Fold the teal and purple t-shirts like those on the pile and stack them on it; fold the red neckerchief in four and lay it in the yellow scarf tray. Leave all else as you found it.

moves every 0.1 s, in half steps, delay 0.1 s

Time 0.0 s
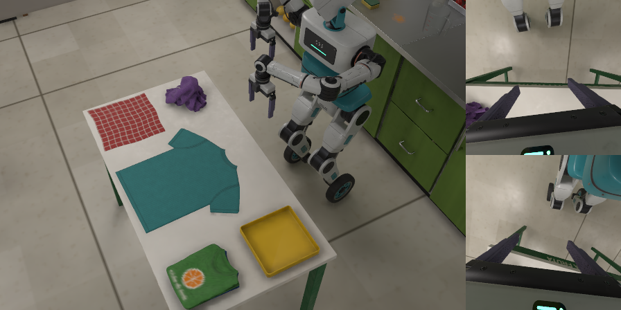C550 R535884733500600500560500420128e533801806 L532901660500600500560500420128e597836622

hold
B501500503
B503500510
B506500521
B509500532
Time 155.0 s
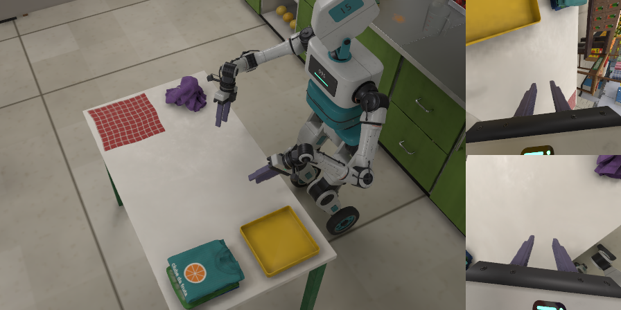C550 R485905640485596475546529584049e517878718 L520906559426567502434428478035e633902560

R474506553512470502500e491472537
R474508553511468506500
R477510551513468506500
R477510551513468506500
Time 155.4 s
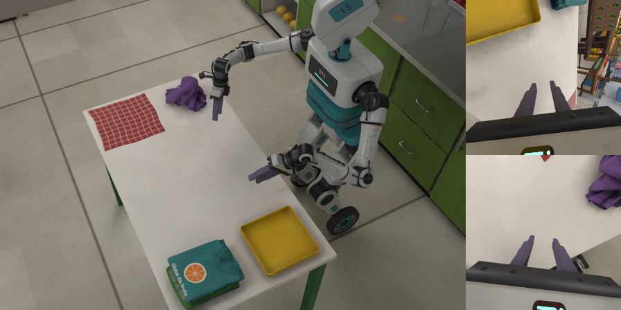C550 R480906652489598482525520595049e515871727 L520906559426567502434428478035e633903560

R479514550511468506500
R479518550512468504500
R479518548512468504500
R482516544511470506500
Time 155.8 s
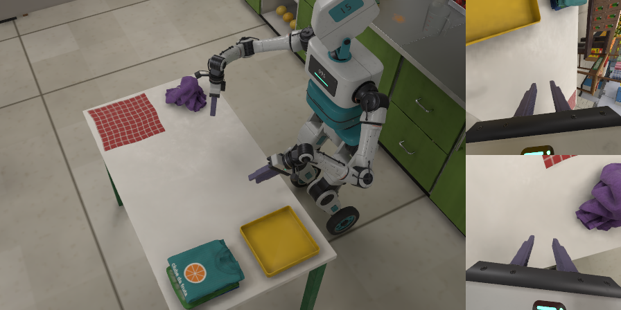C550 R475909664489599489500511599049e515870733 L520906559426567502434428478035e633903560

R487518538511474506500
R489516533510478503500
R490512527506482503500
R493510519504486503500
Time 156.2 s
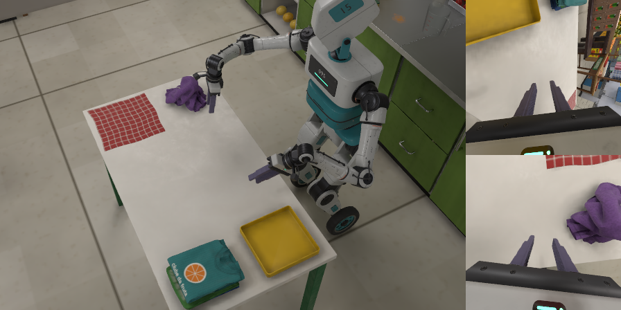C550 R472913672488599494479503598049e516869738 L520906559426567502434428478035e633903560

R496508514504490501500
R497504508
R498500502502498500500
hold
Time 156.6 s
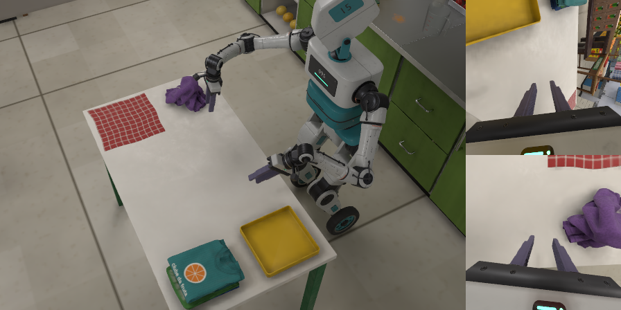C550 R471914676487599496471500596049e516870740 L520906559426567502434428478035e633903560

hold
R497500504500508500503
R495498507498514500507
R494498513498522500500
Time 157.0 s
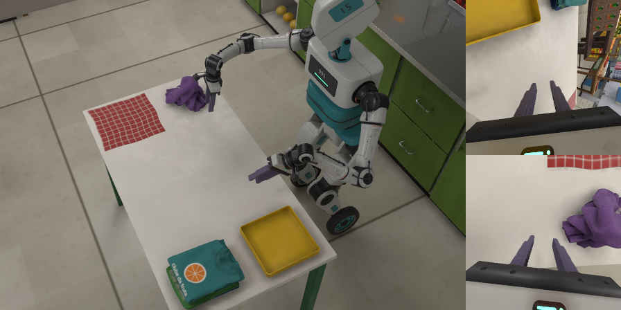C550 R470914676487599497473500596049e516869740 L520906559426567502434428478035e633903560

R491498519500528498513
R487496522500536498500
R486496524500542498505
R486498528500544498500
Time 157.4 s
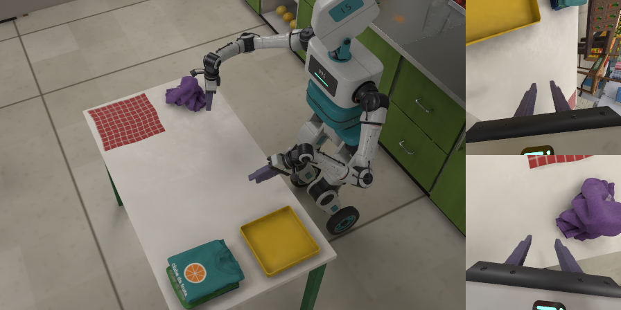C550 R468913680487599499494501600062e516869740 L520906559426567502434428478035e633903560

R486500528500542498504
R486500528500542498500
R486502528500542498500
R484504530500540498500
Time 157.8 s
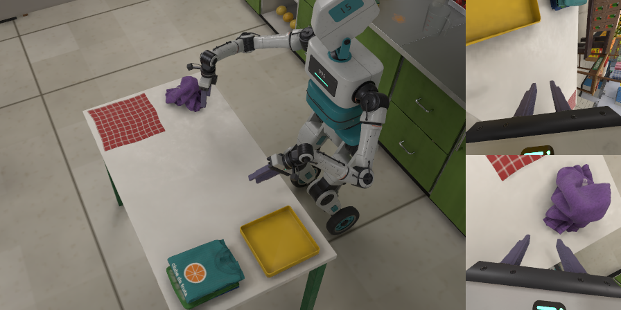C550 R465913686489599502527501596071e516869741 L520906559426567502434428478035e633903560

R483506534498538498500
R485510534498536498500
R486516530500536500500
R489520519500532500500
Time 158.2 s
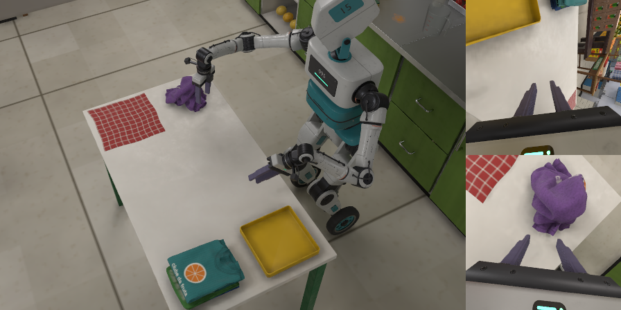C550 R462915693492600504554501584071e517869742 L520906559426567502434428478035e633903560

R494528511500528500500
R499548504500516500500
R500566500
R500560500
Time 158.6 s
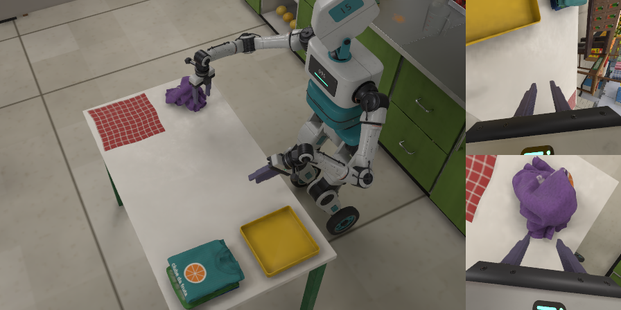C550 R460922696494600505570501571071e518872742 L520906559426567502434428478035e633903560

R500542500
R500526500
R500518500
R500508500
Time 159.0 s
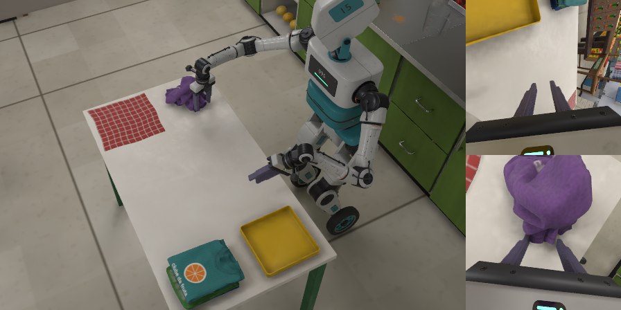C550 R460932696494600506570501572071e519876743 L520906559426567502434428478035e633903560

hold
hold
R500500500
R498502500
R498504500502500498500
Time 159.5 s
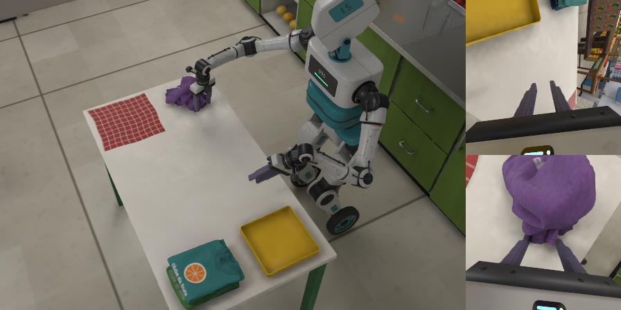C550 R460933696493600505570501572071e519877743 L520906559426567502434428478035e633903560

R500506500
R500506500500500500495
hold
R500506500
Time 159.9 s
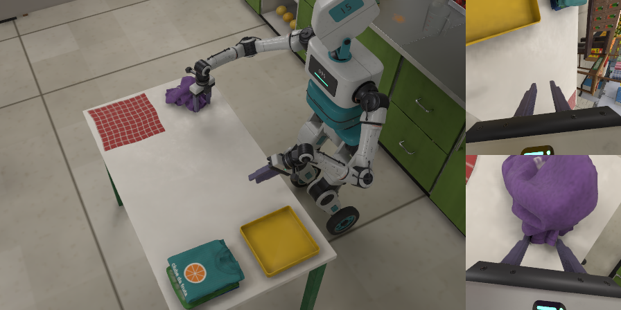C550 R460934696494600506570500572070e519877742 L520906559426567502434428478035e633903560

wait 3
R502506502
hold
R502506502502500498497
hold
hold
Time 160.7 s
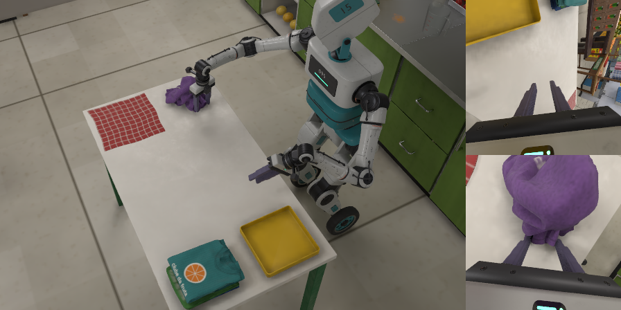C550 R460934696493600506570500572066e519877742 L520906559426567502434428478035e633903560

hold
R502508502500500498497
hold
R502506502
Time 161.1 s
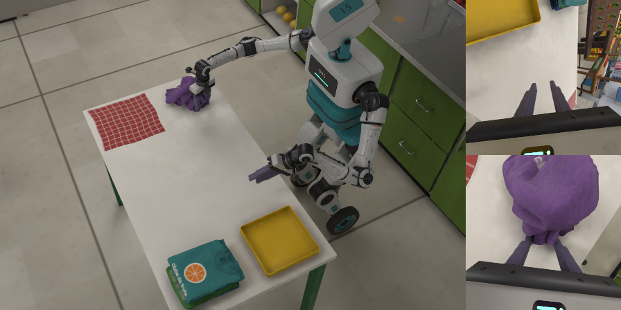C550 R460934696493600505570501572060e519877742 L520906559426567502434428478035e633903560

hold
R502508502502500498496
hold
R502506502502500498497
hold
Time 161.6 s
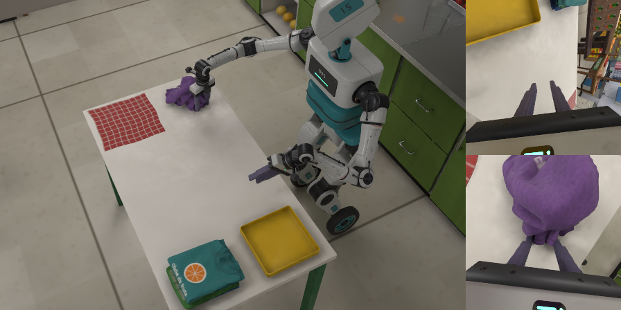C550 R460934696493600505570501572056e519877742 L520906559426567502434428478035e633903560

R502508502502500498497
hold
R502506502
hold
R502508502500500498495
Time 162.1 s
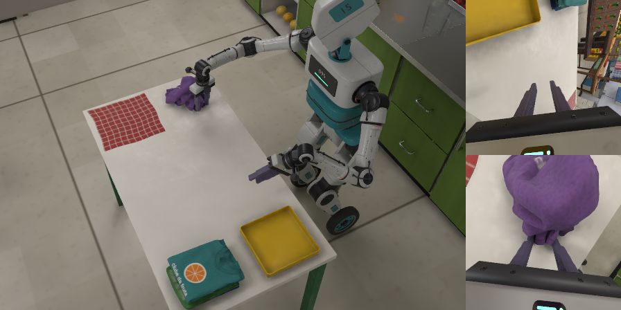C550 R460934696493600506570501572050e519877742 L520906559426567502434428478035e633903560

hold
R502506502
hold
R502506502502500498495
